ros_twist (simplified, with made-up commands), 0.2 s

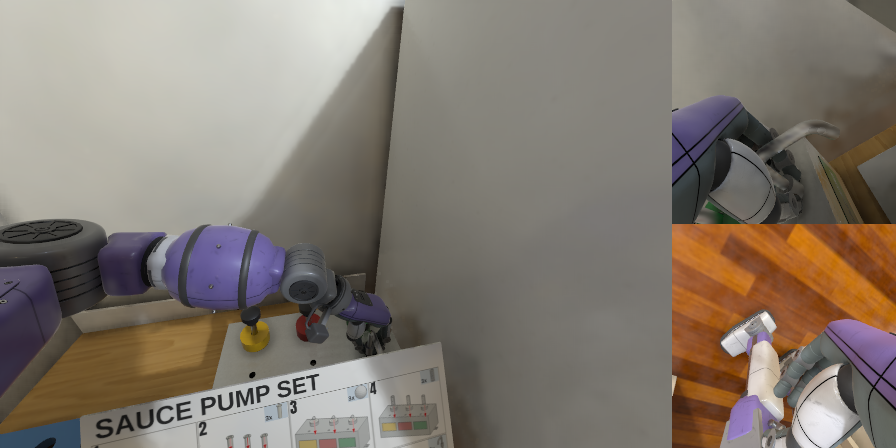R -29 -214 472, 75 43 -50, -60 12 -79, 30, tips 15 25 124, 21 69 125, 4 69 126, -12 70 122. L 474 11 921, 2 -3 -100, -43 90 -4, 8, tips 15 -35 124, 24 -58 125, 6 -56 125, -10 -43 55. Base. Camera 180 18 1331, 88 17 -45, 20 -98 0

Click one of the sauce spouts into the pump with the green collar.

right_twist: {linear: {x: 0.000, y: 0.000, z: 0.000}, angular: {x: 0.00, y: 0.00, z: 0.00}}
right_gripper: {position: 0.030}
right_thumb: {thumb_x: 0.000, thumb_y: 0.000, thumb_z: 0.000}
right_index: {index_x: 0.000, index_y: 0.000, index_z: 0.000}
right_middle: {middle_x: 0.000, middle_y: 0.000, middle_z: 0.000}
right_ring: {ring_x: 0.000, ring_y: 0.000, ring_z: 0.000}
left_twist: {linear: {x: 0.000, y: 0.003, z: -0.012}, angular: {x: 0.00, y: 0.00, z: 0.00}}
left_gripper: {position: 0.000}
left_thumb: {thumb_x: 0.000, thumb_y: 0.000, thumb_z: 0.000}
left_index: {index_x: 0.000, index_y: 0.000, index_z: 0.000}
left_middle: {middle_x: 0.000, middle_y: 0.000, middle_z: 0.000}
left_ring: {ring_x: 0.000, ring_y: 0.000, ring_z: 0.000}
cmd_vel: {linear: {x: 0.000, y: 0.000}, angular: {z: 0.00}}
